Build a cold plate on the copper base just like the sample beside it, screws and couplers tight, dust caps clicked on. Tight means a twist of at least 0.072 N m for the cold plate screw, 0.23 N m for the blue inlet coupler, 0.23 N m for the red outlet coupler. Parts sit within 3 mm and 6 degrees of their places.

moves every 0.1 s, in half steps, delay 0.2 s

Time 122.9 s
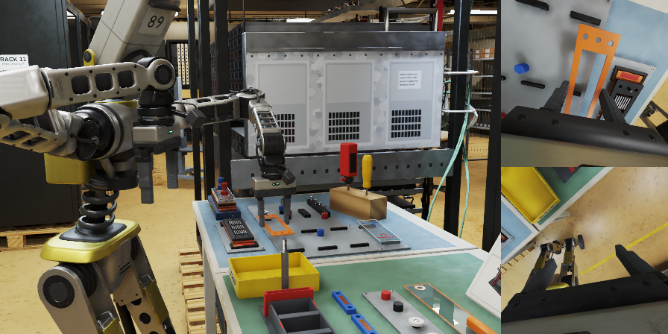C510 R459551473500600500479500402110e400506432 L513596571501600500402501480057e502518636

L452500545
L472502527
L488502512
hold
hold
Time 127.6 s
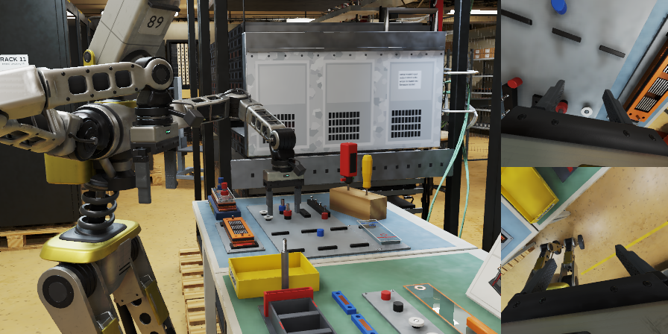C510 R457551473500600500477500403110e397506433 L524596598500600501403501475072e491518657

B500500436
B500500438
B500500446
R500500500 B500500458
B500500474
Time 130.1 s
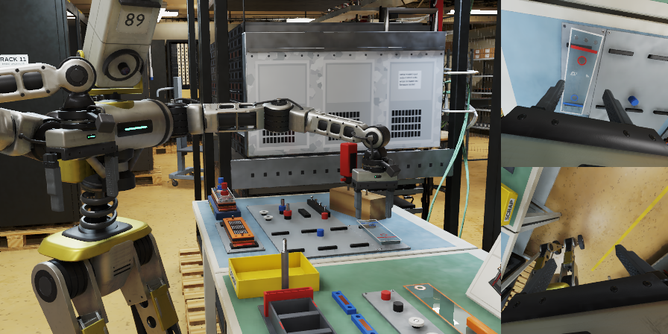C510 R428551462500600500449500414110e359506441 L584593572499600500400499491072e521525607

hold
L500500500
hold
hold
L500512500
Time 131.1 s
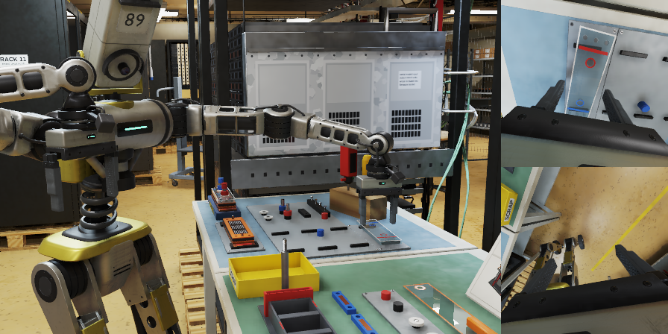C510 R428551462500600500449500414110e359506441 L586598572500600500400500490072e521529602

L501514502
L501510502
hold
L499500498500500500460
L500498500500500500460
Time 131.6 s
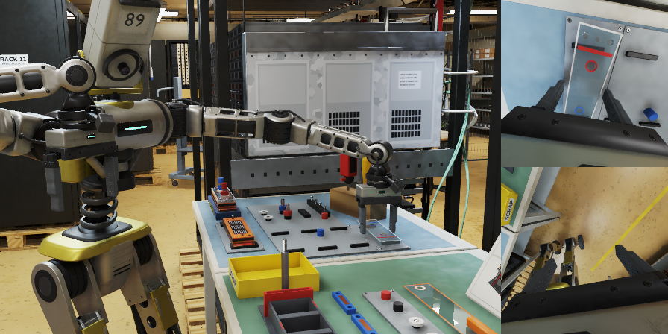C510 R428551462500600500449500414110e359506441 L586604572500600500400500490072e521533600

L500500500500500500460
L500500500500500500490
L500500500500500500490
L500500500500500500490
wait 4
L500482500
L497462499
L484442494500502500500
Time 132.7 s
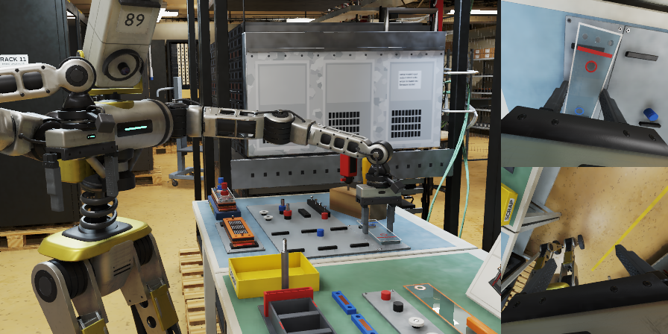C510 R428551462500600500449500414110e359506441 L586603572500600500400500491057e521533600

L463436485500504500500
L437450475500508500500e491448565
L413472466498512501500e492458558
L395488458499514503500
L384496452501516502500
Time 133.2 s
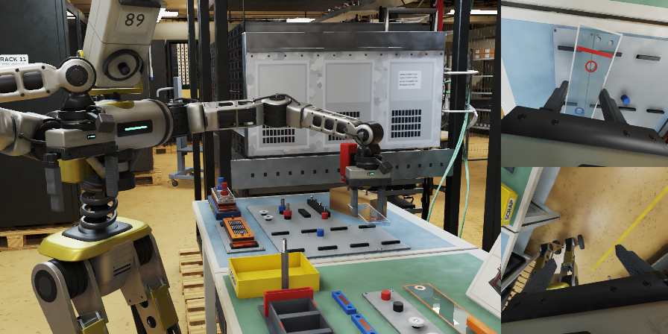C510 R428551462500600500449500414110e359506441 L575590568501600500400501495057e521522611

L381500451501516502500
L386498453499514503500
L410500463499512503500
L439500474500508500500
L468500486500504500500
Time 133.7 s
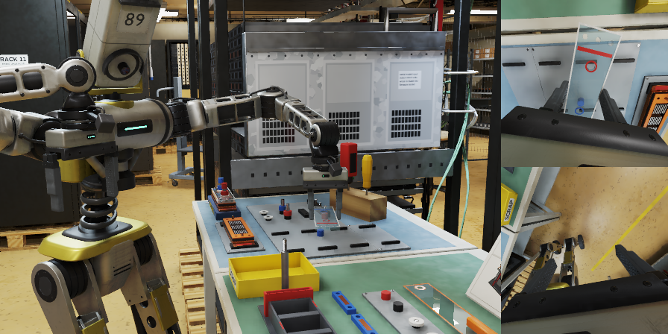C510 R428551462500600500449500414110e359506441 L545589556500600500400500509057e518517621

L489500494
hold
L500500500
hold
B500500505
B500500517
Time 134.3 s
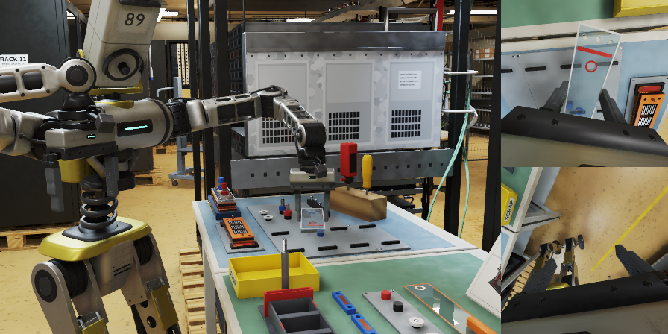C510 R428551462500600500449500414110e359506441 L539589553500600500401500512057e518516621

B500500532
R503500501 L502500504 B500500546
B500500557
L499500503 B500500565
B500500569
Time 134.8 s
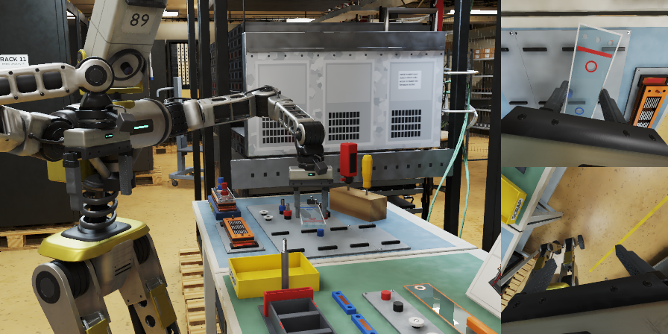C510 R437551464500600500457500410110e370506438 L539589565500600500400500503057e512516630

B500500569
B500500566
B500500560
B500500551
B500500539
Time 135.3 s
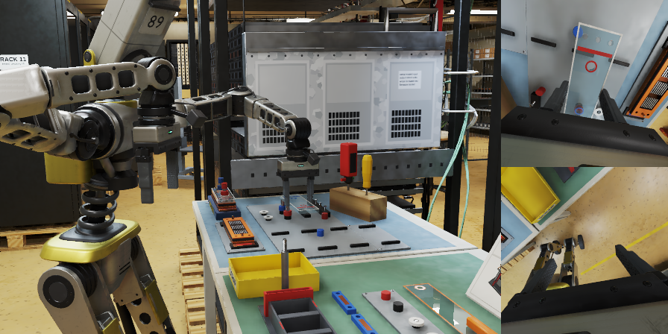C510 R461551475500600500481500402110e403506432 L533589599500600500403500477057e491516655

B500500525
L501498497 B500500510
R497500499
hold
hold
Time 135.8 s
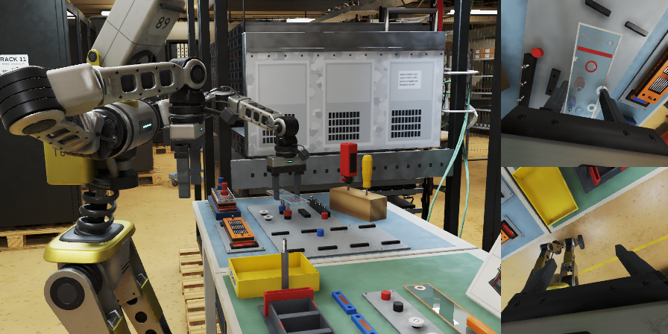C510 R471551482500600500494500400110e420506433 L527589615500600500406500465057e478516665

L500500500
hold
hold
L489498490500502500500
L476500475500504500500
L460502452500508500500
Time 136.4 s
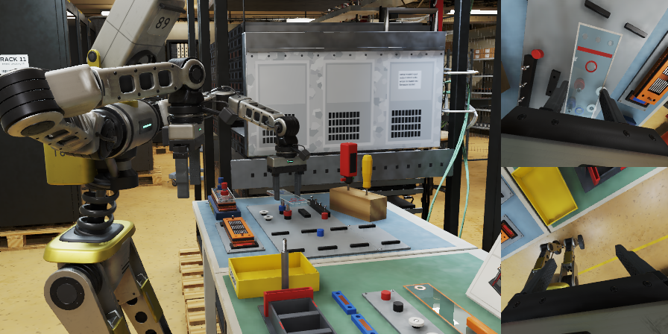C510 R471551482500600500494500400110e419506433 L528589614500600500406500465057e479516665

L443506433500510500500
L433512425500512500500
L432516423500512500500
L433518425499512503500e530500459
L437518429499512503500e529498457
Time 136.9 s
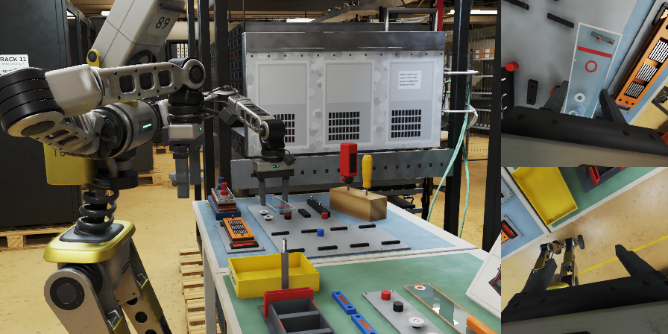C510 R471551482500600500494500400110e419506433 L515590601501600500404501472057e481516661

L453516446498508501500
L471510467500506500500
L486504487
L497500497
L500498500
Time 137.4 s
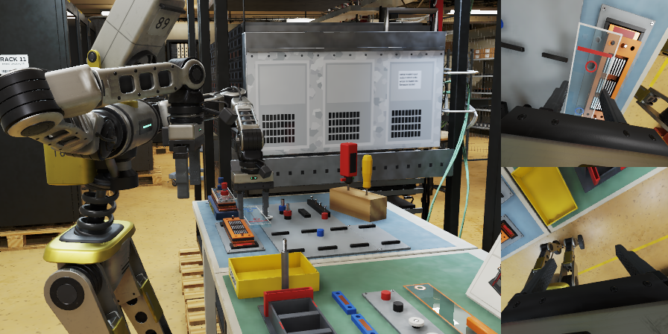C510 R471551482500600500494500400110e419506433 L501595584500600500402500481057e488516651

hold
hold
hold
L490500498
L476500495
L465502494
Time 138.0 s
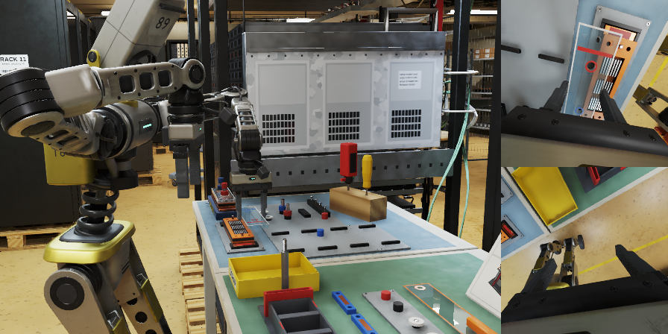C510 R471551482500600500494500400110e419506433 L500595584500600500402500482057e488517651

L460502493
L466504493
L478506494
L488504498
L496504500
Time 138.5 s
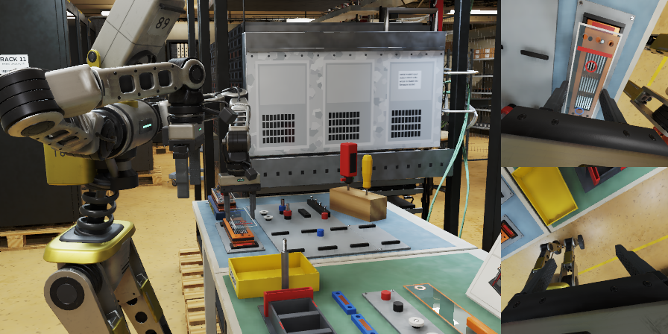C510 R471551482500600500494500400110e419506433 L492596582500600500402500482057e489517650

L500506500
L502510499
L500512500
L501514502
L500510500
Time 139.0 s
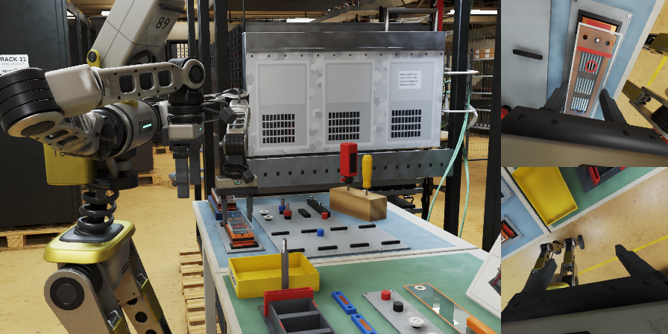C510 R471551482500600500494500400110e419506433 L490598582500600500402500482057e489518650

L500504500
hold
hold
L500500500500500500514
L500500500500500500511
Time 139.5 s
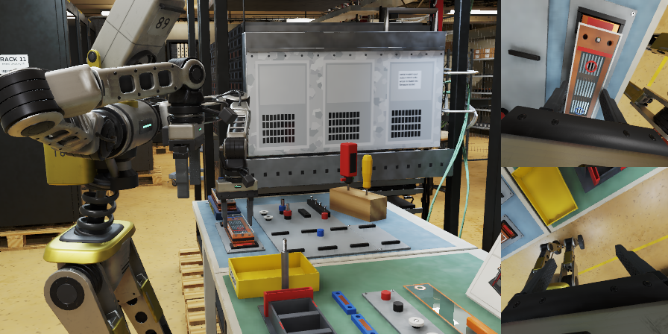C510 R471551482500600500494500400110e419506433 L490600582500600500402500482057e489519650

hold
hold
L500494500
L500480500
L509468505
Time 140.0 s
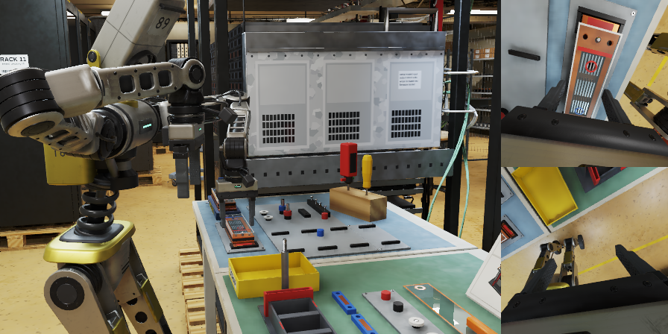C510 R471551482500600500494500400110e419506433 L490600582500600500402500482068e489519650

L521466513
L540476526500500500460e483482527
L560488539500500500460e481490528
L579498551500500500460e480502530
L593502560500500500489e483508527
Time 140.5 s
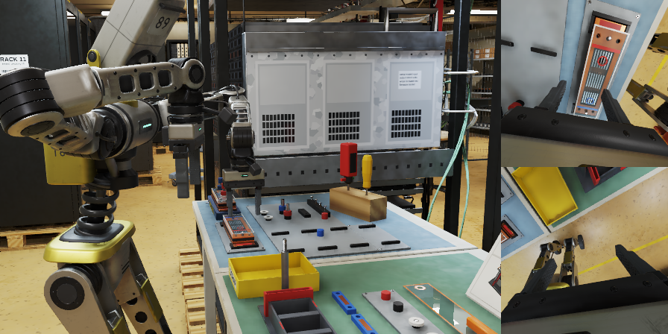C510 R471551482500600500494500400110e419506433 L497593586500600500402500482050e487515653

L603502567e488508518
L604500570
L606500570
L607500567
L605500568
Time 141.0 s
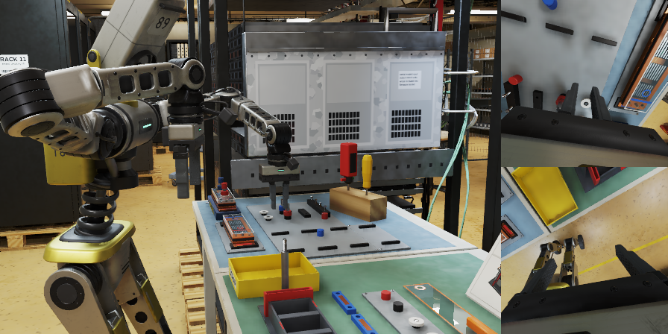C510 R471551482500600500494500400110e419506433 L524593604500600500402500481024e483517660

L603500567
L593500560
L577500547
L558500534
L537500521
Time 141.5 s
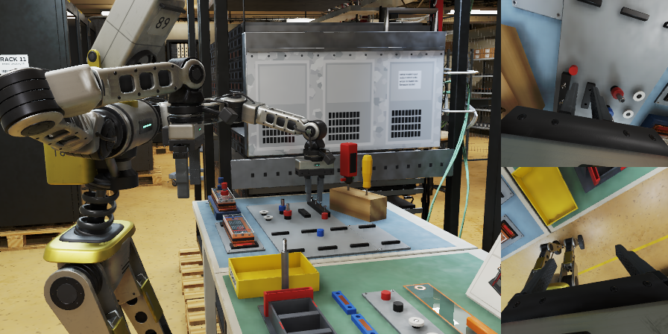C510 R471551482500600500494500400110e419506433 L551593622499600499402499481024e487522654

L520500511
L508500503
hold
hold
L502500499
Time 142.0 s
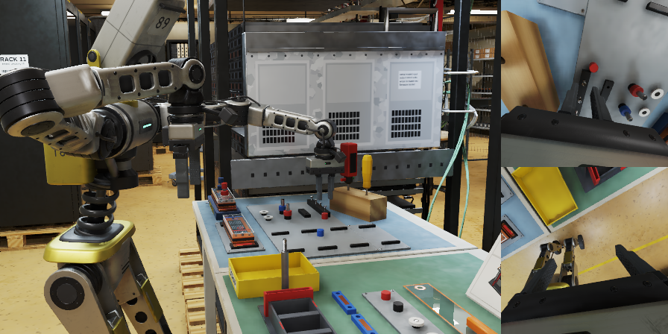C510 R471551482500600500494500400110e419506433 L558593626500600500402500482024e491524648

L502502499
L500508500
L500514500
L500520500
L500524500
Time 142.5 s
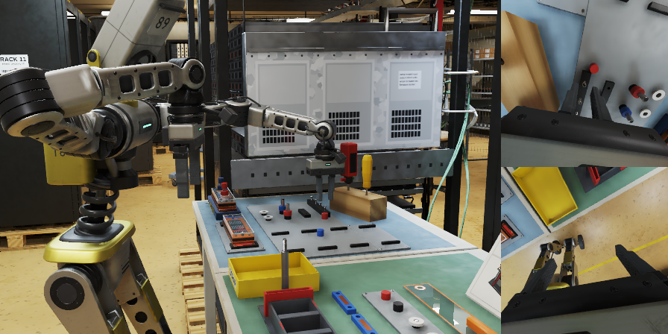C510 R471551482500600500494500400110e419506433 L558594626500600500402500482024e491525648

L500520500
L502514499
L502510499
L500506500
hold
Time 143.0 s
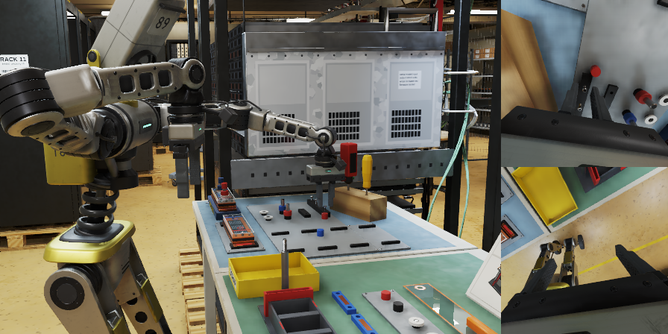C510 R471551482500600500494500400110e419506433 L559599626500600500402500482024e491527647

L498502501500500500476
hold
L500500500
hold
hold
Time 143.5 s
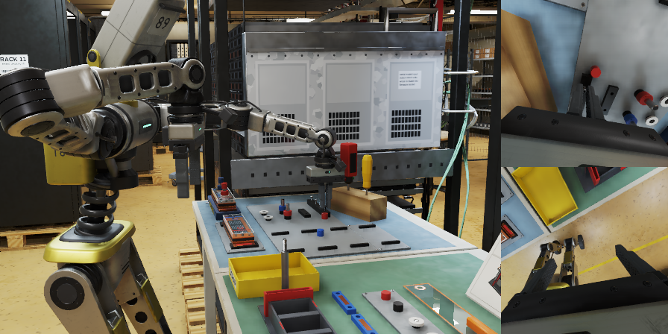C510 R471551482500600500494500400110e419506433 L558599626500600500402500482008e491528647

hold
L500482500
L500464500
L499450498
L496448495
L483464486e494470511
L469482474
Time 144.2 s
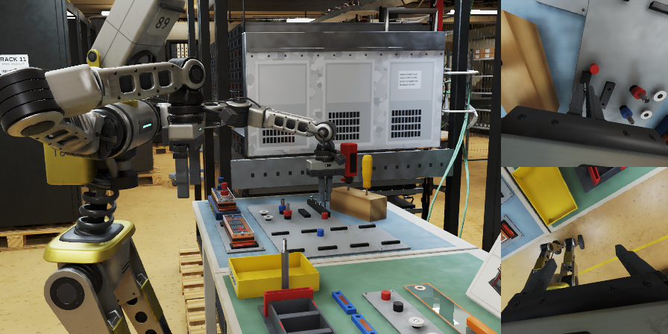C510 R471551482500600500494500400110e419506433 L558593626500600500402500482008e491524648

L455494456
L441498443
L425500428
L414500417
L407502411
